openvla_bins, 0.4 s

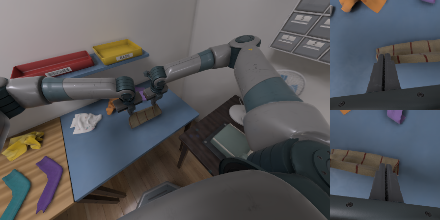R -77 -47 718, -20 38 90, 82 -43 37, 2. L -204 16 661, -19 39 90, 83 -42 36, 2. Base. Head -23 49. Camera 653, 0 -65 -76

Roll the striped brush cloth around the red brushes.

109 114 153 105 141 117 1 110 114 153 104 140 118 0 128 128 128 128 128
